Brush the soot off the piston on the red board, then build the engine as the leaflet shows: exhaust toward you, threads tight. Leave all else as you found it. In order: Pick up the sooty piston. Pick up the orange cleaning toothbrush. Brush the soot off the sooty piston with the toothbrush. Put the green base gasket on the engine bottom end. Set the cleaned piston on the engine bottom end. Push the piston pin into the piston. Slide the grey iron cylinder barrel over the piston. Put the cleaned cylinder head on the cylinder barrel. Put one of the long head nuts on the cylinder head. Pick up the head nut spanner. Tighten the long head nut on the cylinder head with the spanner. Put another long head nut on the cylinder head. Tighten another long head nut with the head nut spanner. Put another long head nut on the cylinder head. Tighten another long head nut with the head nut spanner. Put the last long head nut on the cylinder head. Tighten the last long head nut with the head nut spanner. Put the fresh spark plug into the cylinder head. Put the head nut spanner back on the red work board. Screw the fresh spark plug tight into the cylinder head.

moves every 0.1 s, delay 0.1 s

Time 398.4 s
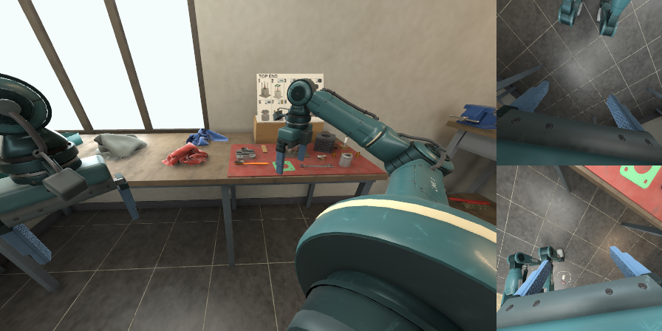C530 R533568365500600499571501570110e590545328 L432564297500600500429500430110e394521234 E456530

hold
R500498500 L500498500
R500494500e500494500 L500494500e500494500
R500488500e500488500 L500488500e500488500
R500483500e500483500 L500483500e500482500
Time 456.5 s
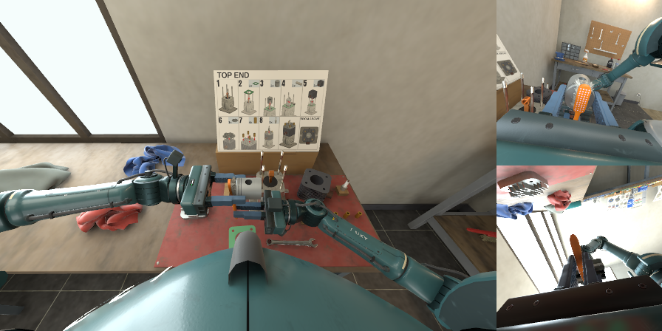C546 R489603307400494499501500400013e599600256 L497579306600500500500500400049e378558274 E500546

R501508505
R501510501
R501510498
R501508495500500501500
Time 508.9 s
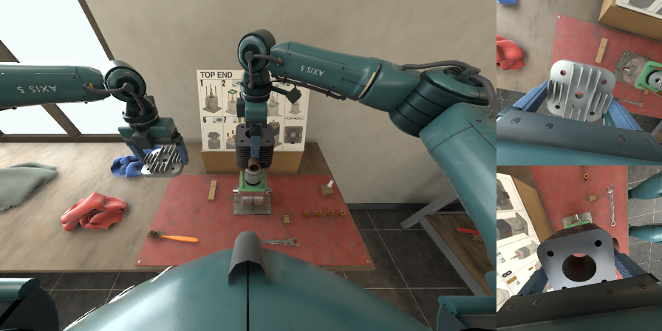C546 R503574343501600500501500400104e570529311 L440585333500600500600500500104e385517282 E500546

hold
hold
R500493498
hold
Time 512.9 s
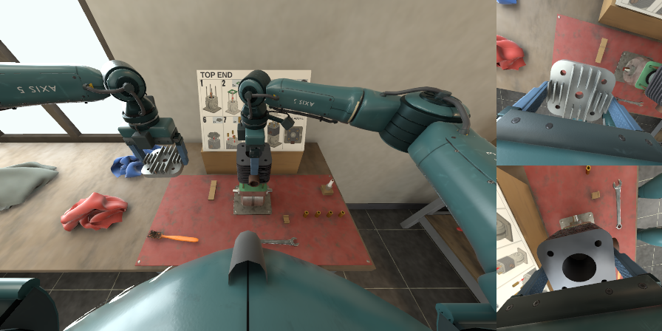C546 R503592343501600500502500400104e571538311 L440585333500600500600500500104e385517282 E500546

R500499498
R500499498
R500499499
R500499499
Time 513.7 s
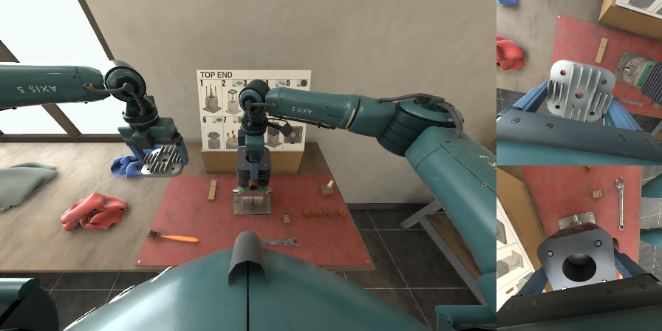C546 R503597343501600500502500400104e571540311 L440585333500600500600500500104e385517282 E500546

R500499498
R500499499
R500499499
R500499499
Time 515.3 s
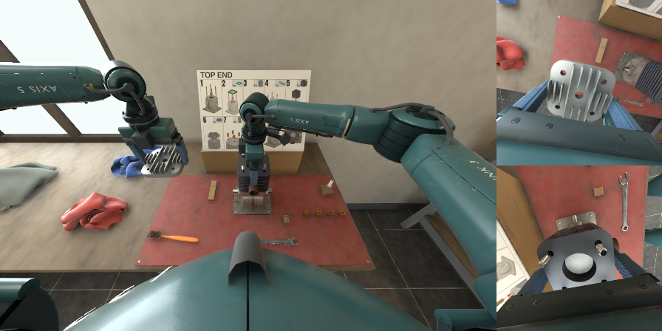C546 R503604343501600500502500400104e571544311 L440585333500600500600500500104e385517283 E500546

hold
hold
hold
hold
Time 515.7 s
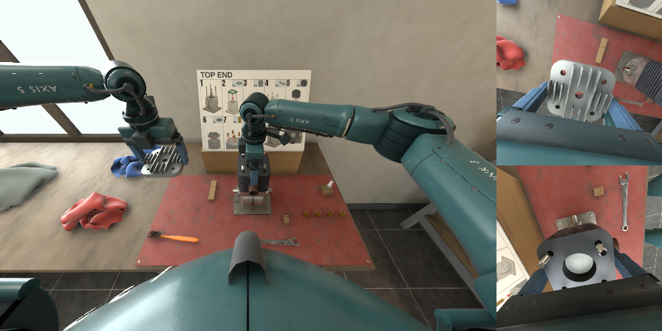C546 R503603343501600500502500400104e571544311 L440585333500600500600500500104e385517283 E500546

hold
hold
hold
R500499499500500500510
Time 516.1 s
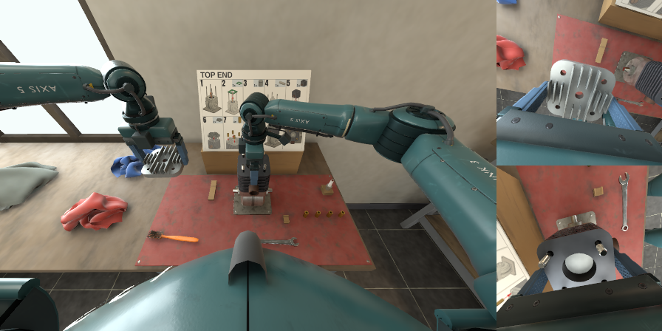C546 R503604343501600500502500400104e571544311 L440585333500600500600500500104e385517283 E500546

hold
hold
R501502499
hold
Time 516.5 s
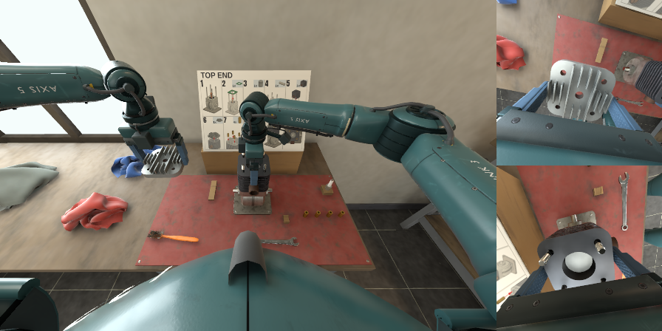C546 R503603344501600500502500400110e571544311 L440585333500600500600500500104e385517283 E500546

hold
hold
hold
hold
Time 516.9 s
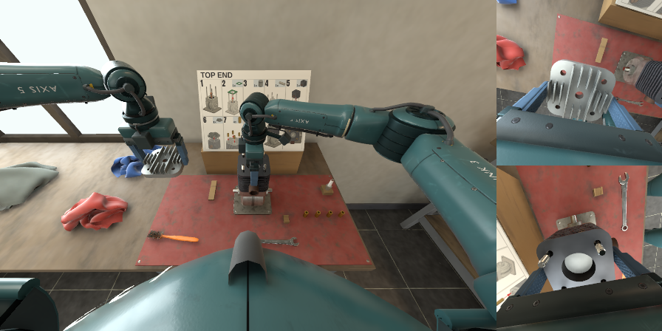C546 R503603343501600500502500400110e571544311 L440585333500600500600500500104e385517283 E500546

hold
R501500500
R501501501501500499500
hold
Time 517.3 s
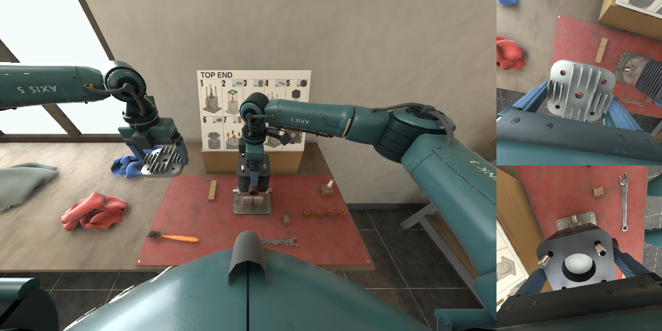C546 R503604343501600500502500400110e571544311 L440585333500600500600500500104e385517283 E500546

hold
R500498500
R500491500
R499481500
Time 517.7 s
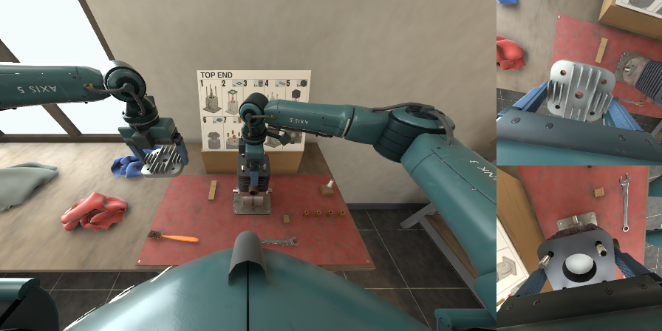C546 R503603344502600501502501400110e571544311 L440585333500600500600500500104e385517283 E500546

R499469500
R499461500
R500461499500497500500
R500465499499494500500 L502499500
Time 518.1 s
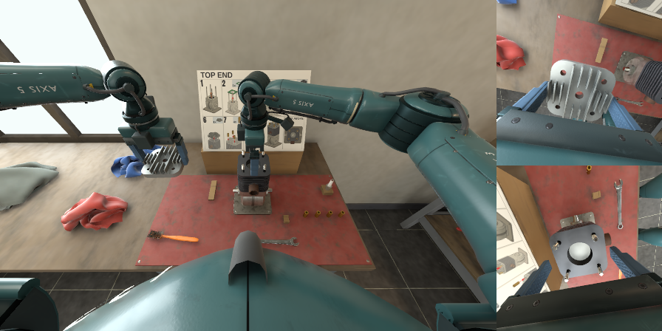C546 R503590344502600501502501400110e571538312 L440585333500600500600500500104e385517283 E500546

R502469499499490500500 L508499502
R504473499500487501460 L516498505
R512478496500487501460 L528498508
R521484492500489500460 L538498510
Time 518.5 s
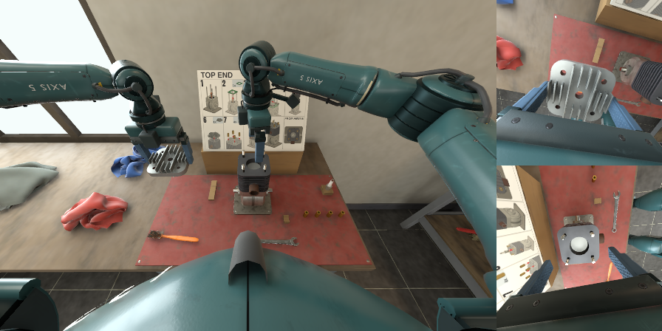C546 R504577343501600501518500402100e571532311 L445585334500600500600500500104e388516285 E500546

R535491487500490500460 L547499512
R547497483499490500460 L552498514
R557499478499489500460 L550498513e542495525
R563501475499488500461 L542498511
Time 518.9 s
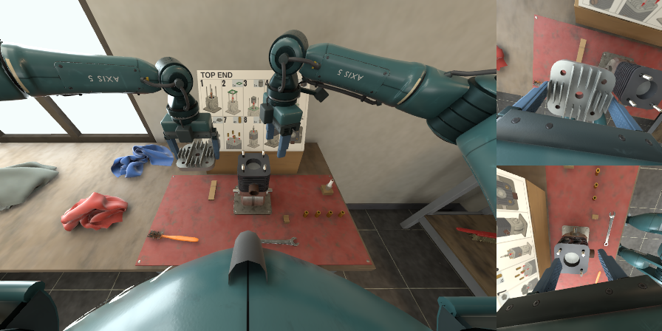C546 R520574337501600500532500405064e585531307 L465585340500600499600500500104e402515296 E500546

R562502476500489500500 L530498508
R556505478500490500500 L520499505
R545513483499492500500 L509499503
R534524487499494500500
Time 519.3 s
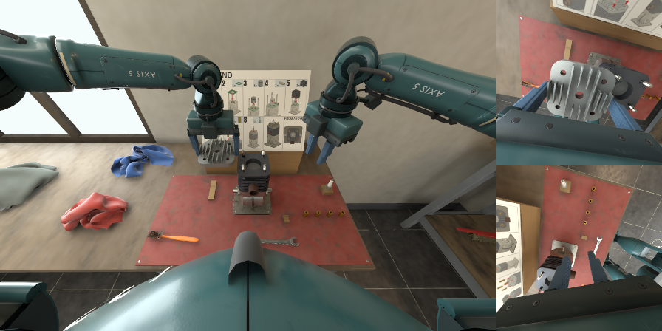C546 R545576328500600501547501412030e608533293 L476585343500600500600500500104e414514303 E500546

R521537492
R512549495500498499500 L500498500
R505561498e503521495
R502568500e500522498
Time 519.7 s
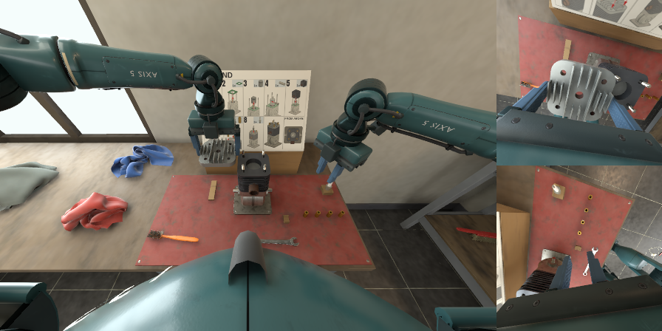C546 R553593325500600500551500414030e616540285 L476585343501600500600499500104e414515303 E500546

R500570500
R500569500
R500562500
R500553500
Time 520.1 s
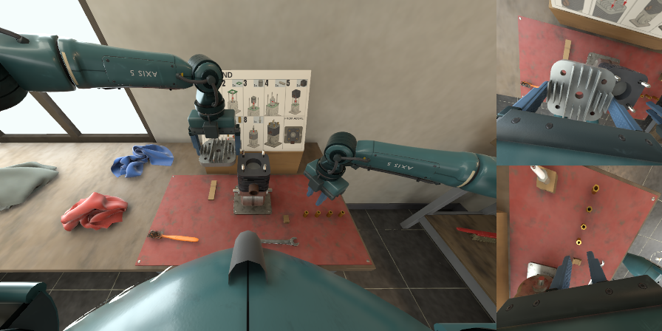C546 R553622325500600500551500414030e615551285 L476585343501600500600499500104e414514303 E500546

R500539500
R500526500500500500500
R500512501
R500504500
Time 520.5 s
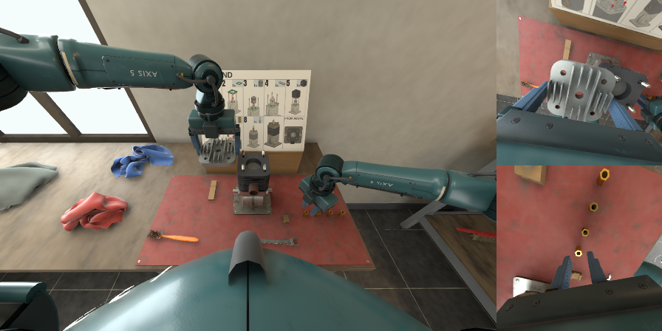C546 R553637325500600499551500414030e613558285 L476585343501600500600499500104e414514303 E500546

hold
hold
hold
hold
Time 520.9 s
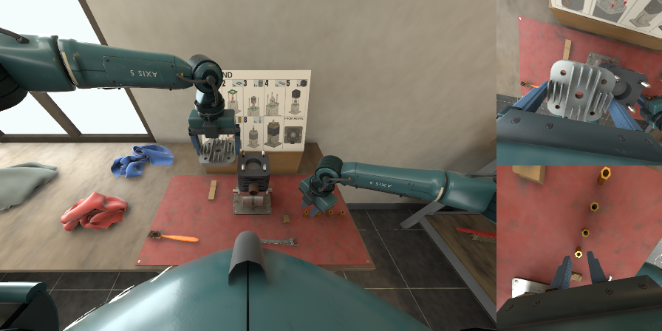C546 R553637325500600500551500414030e613559285 L476585343501600500600499500104e414514303 E500546

hold
hold
hold
L500499500
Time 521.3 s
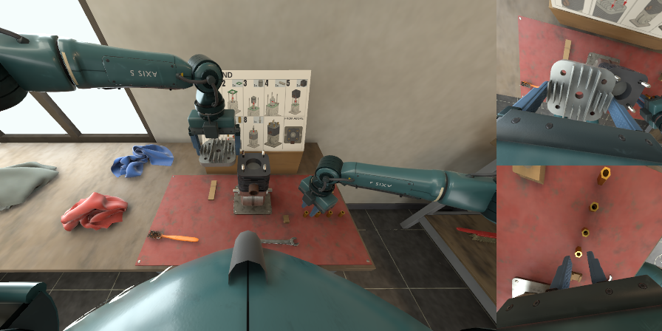C546 R553637325500600500551500414030e613559285 L476585343501600500600499500104e414514303 E500546

hold
hold
R499507500 L509499500
R499514501 L518499500
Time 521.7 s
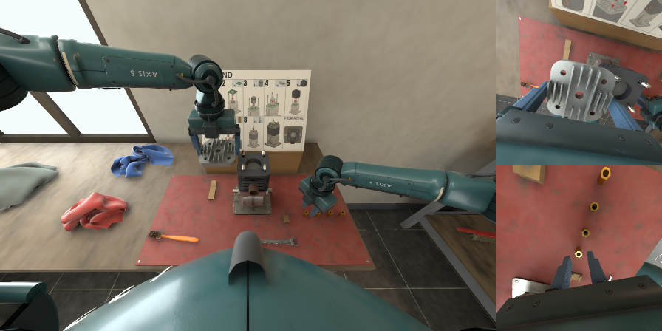C546 R553637325500600500551500414030e613559285 L477585343501600500600499500104e415514303 E500546

R499518501 L530500500500500501500
R500515501500499500470 L536500501
R500509500 L540500500
L539499500
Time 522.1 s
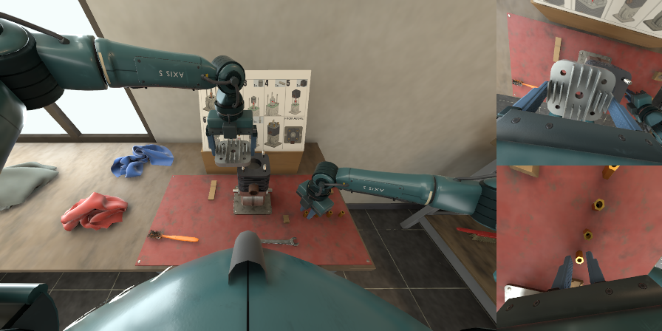C546 R553644325500600499552499415022e611561286 L489585344499600500600501500104e424515306 E500546

R500500500 L533499500
L524500500501500500500
L514503500
L506505501
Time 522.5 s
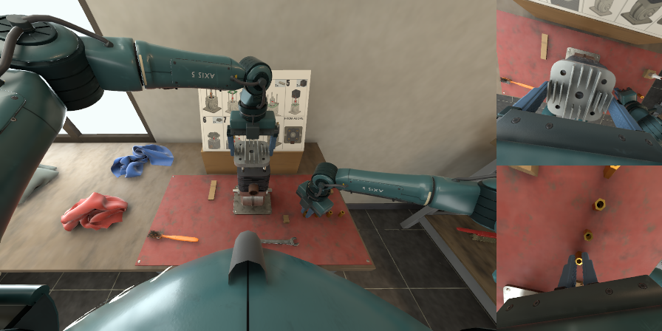C546 R553644325500600499552500415012e611562286 L502586344499600500600501501104e436516309 E500546

L501504501500500500500
hold
hold
L500498499
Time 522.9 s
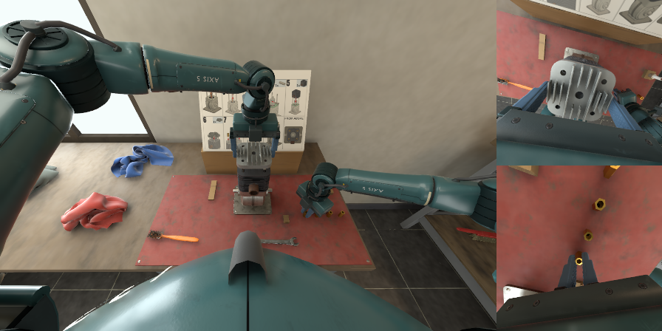C546 R553644325500600499552500415012e611562286 L503588344499600500600501500104e438517309 E500546

hold
L500501499
L500503499499500500500
L500505499
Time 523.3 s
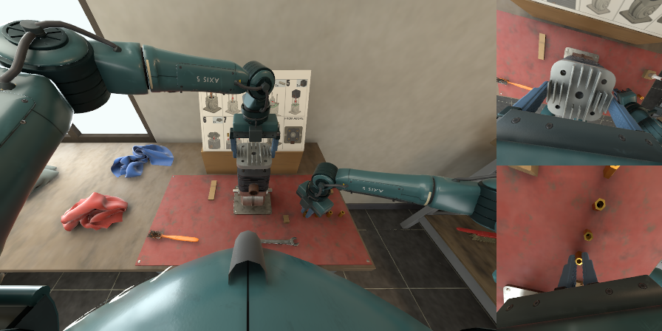C546 R553644325500600499552500415012e611562286 L503588344499600500600501501104e438517309 E500546

L500504500
L500505500
L500505500
L500505499
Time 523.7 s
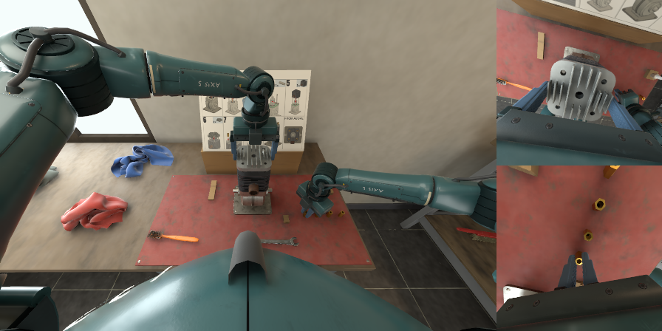C546 R553644325500600499552500415012e611562286 L503591344499600499600501500104e438519310 E500546

L500504500
L500504500
L500504500
L500505500
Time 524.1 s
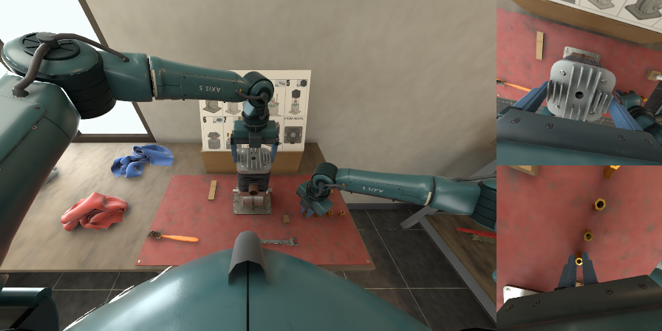C546 R553644325500600499552500415012e611562286 L503593344499600499600501500104e439520310 E500546

L500505499
L500504499
L500504500
hold
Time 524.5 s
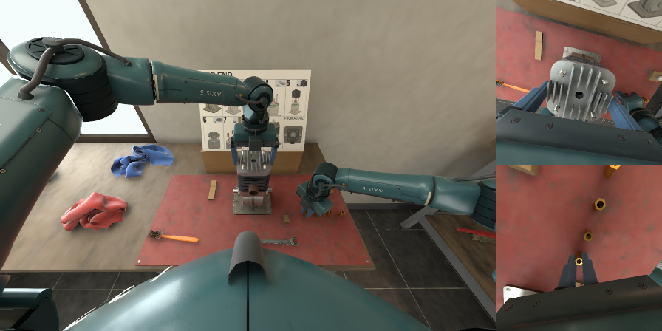C546 R553644325500600499552500415012e611562286 L503595344499600500600501501104e439521310 E500546

L500499500500500500500
hold
hold
hold
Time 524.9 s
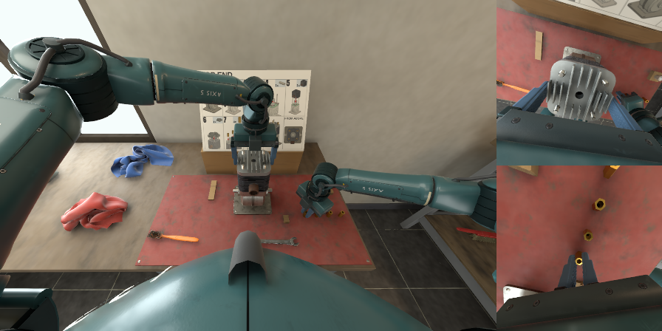C546 R553644325500600499552500415012e611562286 L503595344499600500600501501104e439521310 E500546

hold
hold
L500500500500500500510
hold
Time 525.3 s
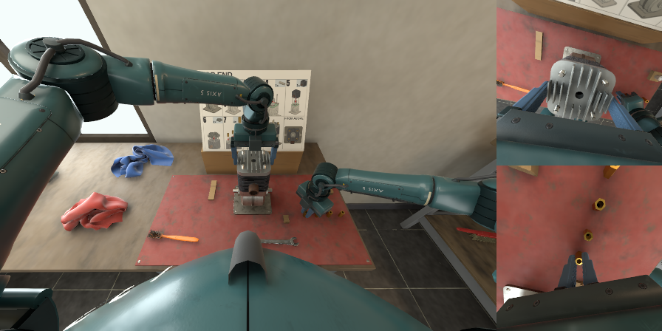C546 R553644325500600499552500415012e611562286 L503595344499600500600501501104e439521310 E500546

hold
hold
hold
hold
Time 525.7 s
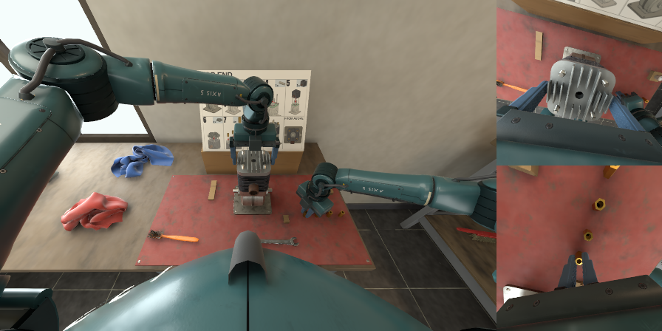C546 R553644325500600499552500415012e611562286 L503595344499600500600501501110e439521310 E500546

R500491500
R500481500
R501473499
R503470497
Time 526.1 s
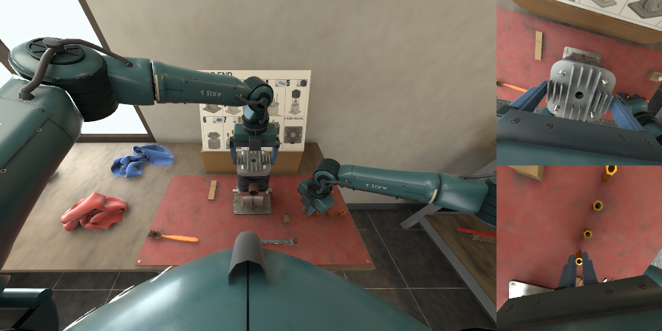C546 R553639325500600500552500415012e612560286 L503595344499600500600501501110e439521310 E500546

R507464493
R512459488
R518452482
R521445479
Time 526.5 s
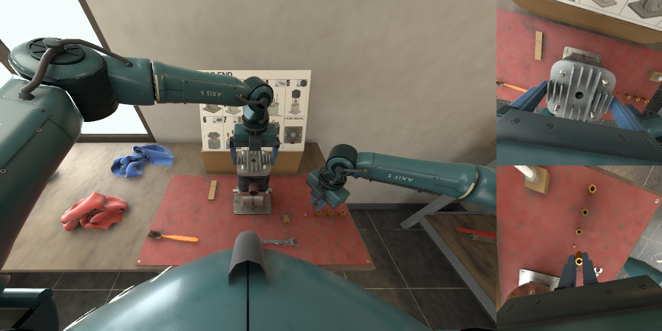C546 R557623322500600500552500415012e617554282 L503595344499600500600501500110e439521310 E500546

R523441477
R523442477
R521449480
R517457483
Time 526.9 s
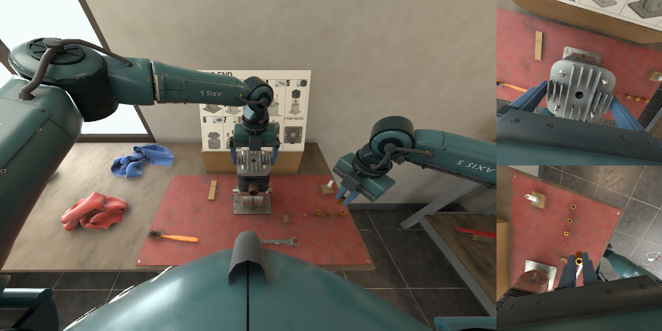C546 R566599312500600500552500415012e626544269 L503595344499600500600501501110e439521310 E500546

R513468488
R508479492 L500498500
R504490496 L500490500
L500480499
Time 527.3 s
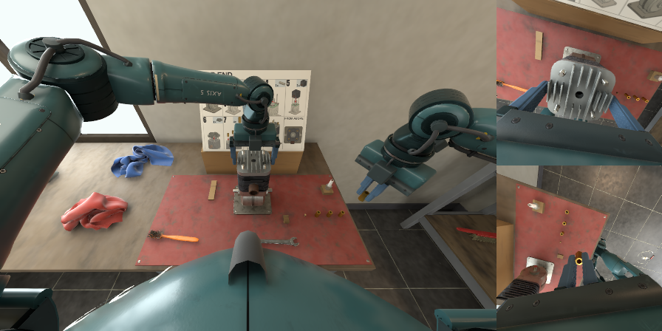C546 R571587308500600500552500415012e630540262 L503595344499600500600501501110e439521310 E500546

L499471499
L499467499500501500460
R500500500 L500475497500504500460
L500487494500507500460
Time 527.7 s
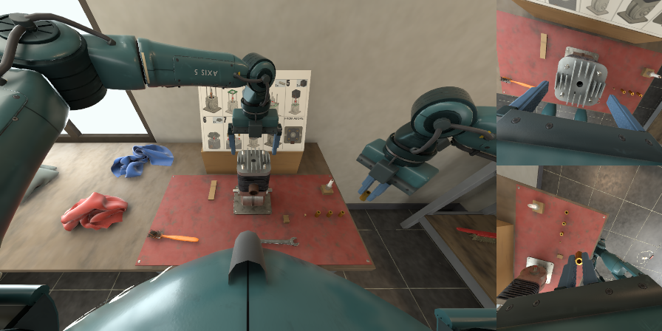C546 R571587308500600499552499415012e630539261 L503582343499600500600501499106e438516309 E500546

L500497489499512500460
L499501485500516500460
L498505480500522500460
L496506475500527500460
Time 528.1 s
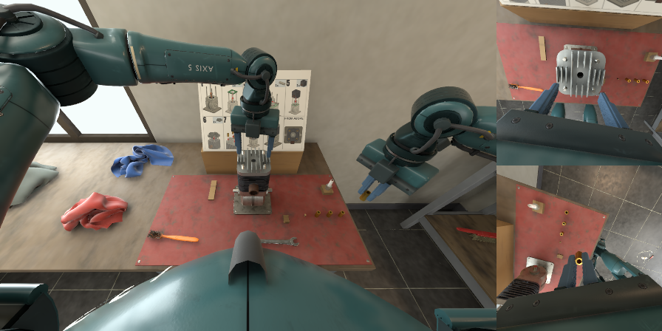C546 R571587308500600499552499415012e630539261 L502581338499600500598501480070e436514308 E500546

L495507469499533500500
L494507465499538500500
L493508462500542500500
L494508461500543500500e488501498
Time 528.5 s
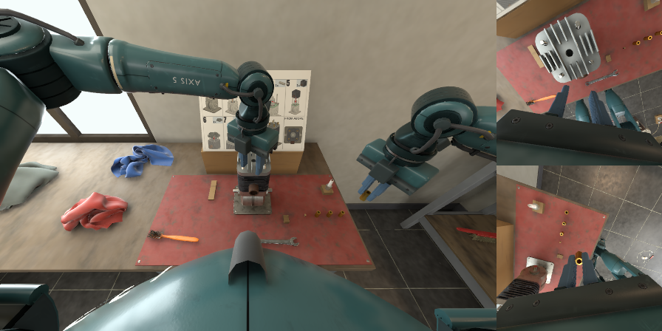C546 R571587308500600499552499415012e630539261 L500584325500600500576500435034e430515308 E500546

L498508462499540500500
L501507466499536500500
L504507472500530500500
L505507477500525500500
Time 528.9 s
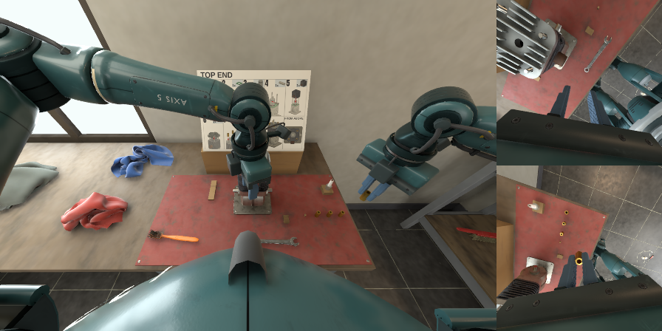C546 R571587308500600499552499415012e630539261 L500587310500600500529500404034e426516307 E500546

L506511482500520500500
L507519486499515500500
L511533491499510501500
L516546494500507500500
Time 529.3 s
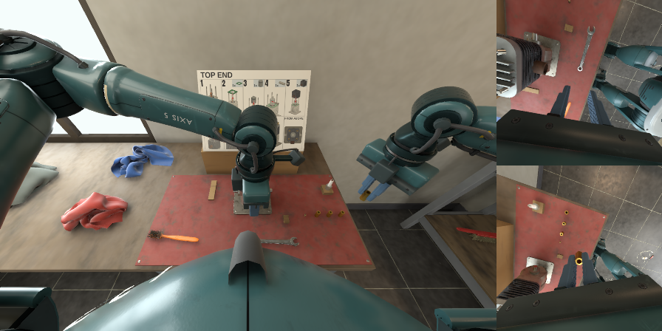C546 R571587308500600499552499415012e630539261 L503593303500600500502500400034e429519309 E500546

L519559497e528531508
L519567500e530535506
Re500499500 L514564501e525537503
L507555501
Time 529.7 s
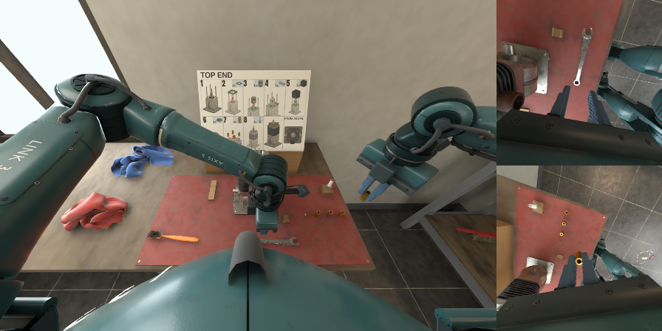C546 R571587308500600499552499415012e630539261 L510619301500600500497500400034e441532312 E500546

L502540501
L500527500
L500514500
hold
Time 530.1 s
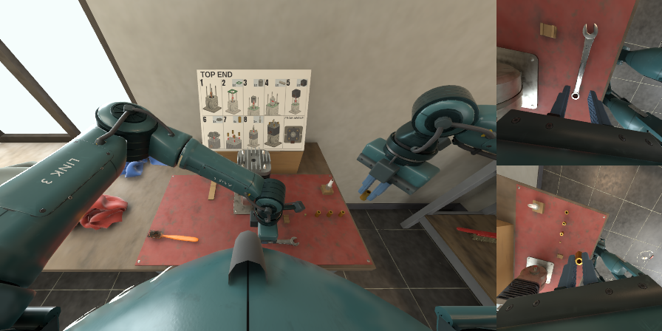C546 R571586308500600499552500415012e630539261 L511634301500600500498500400034e446543312 E500546

hold
hold
hold
hold
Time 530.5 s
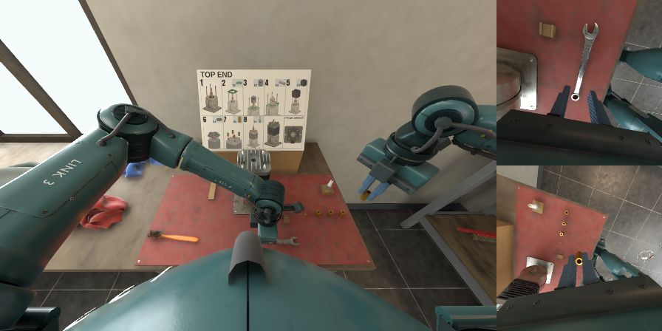C546 R571586308500600499552499415012e630539261 L511634301500600500498500400034e446544312 E500546

hold
L500510501
L501521501
L501527500
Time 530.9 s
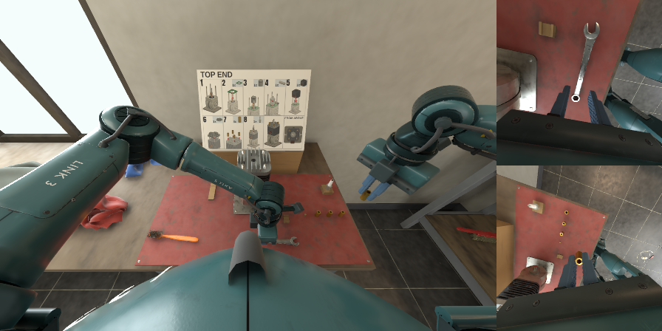C546 R571586308500600499552499415012e630539261 L511637302500600500498500400034e446545312 E500546

L501527500
L500521500
L500514500
L500509500
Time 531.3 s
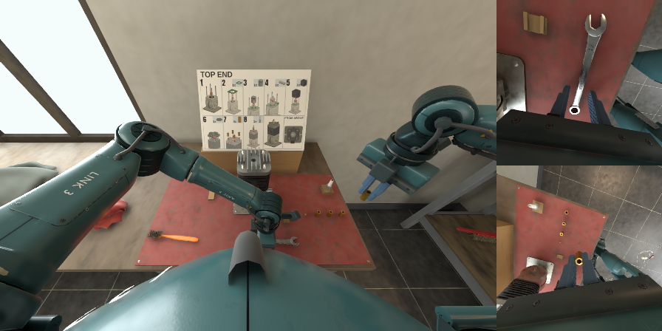C546 R571586308500600499552499415012e630539261 L512647301500600500498500400034e448552311 E500546

L500506500
L500503500
hold
hold
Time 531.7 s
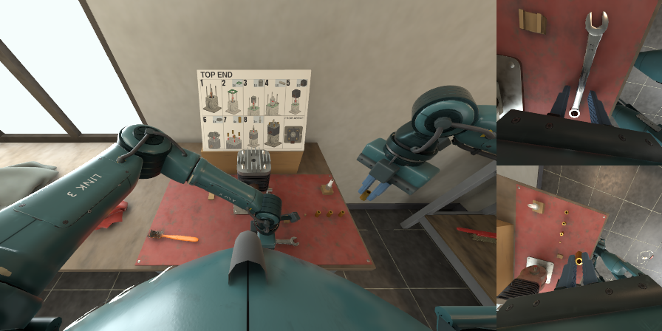C546 R571586308500600499552500415012e630539261 L512648301500600500498500400034e449553311 E500546

L500503500501501500466
hold
hold
L500503500500500500500
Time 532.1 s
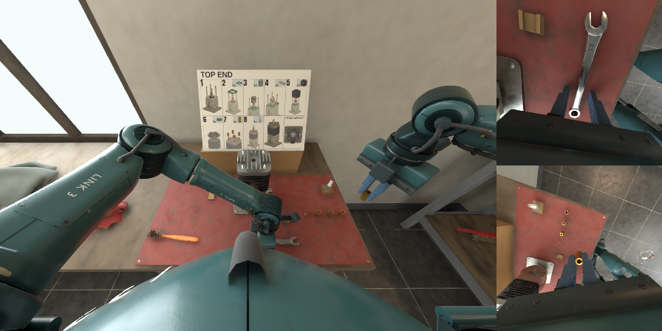C546 R571586308500600499552499415012e630539261 L512648301500600500497500400034e449553311 E500546

hold
hold
hold
hold
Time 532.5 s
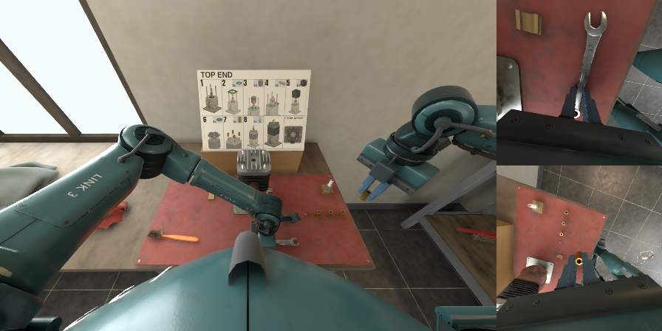C546 R571586308500600500552500415012e630539262 L512648301500600500497500400013e449553311 E500546

hold
hold
hold
hold
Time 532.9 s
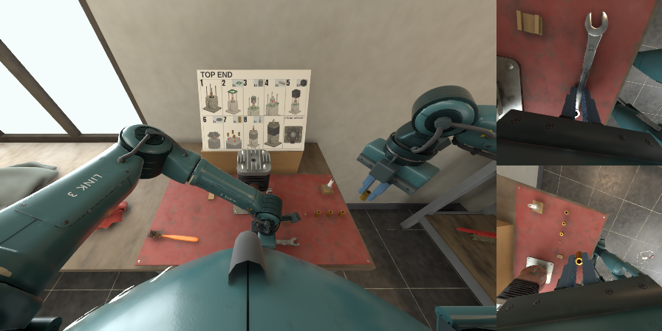C546 R571586308500600499552500415012e630539261 L512648301500600500497500400012e449553311 E500546

L499493502
L499482502
L500471500500499500500
L500465499500498500500
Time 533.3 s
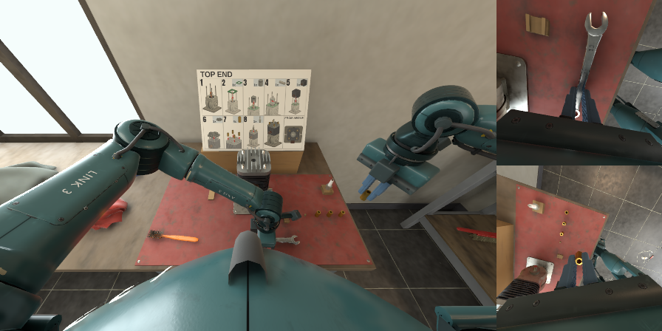C546 R571586308500600499552499415012e630539261 L512643301500600500497500400012e448551311 E500546

L500459499500495500500
L500452500500492500500e493468503
L501441500499488500500
L500432499499485500500
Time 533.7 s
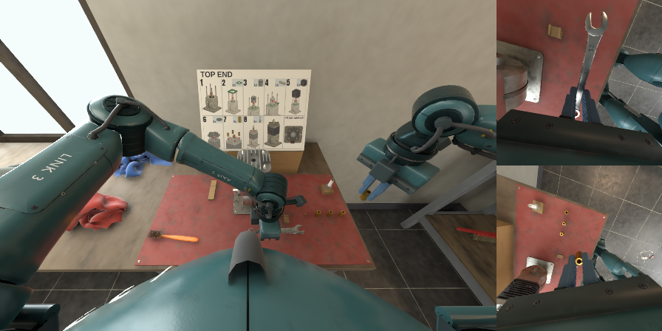C546 R571586308500600499552499415012e630539261 L512625301500600501506501400012e445540312 E500546

L500428499500484500500
L499430499500484500500
L495439500499485500500
L488450501499485500500
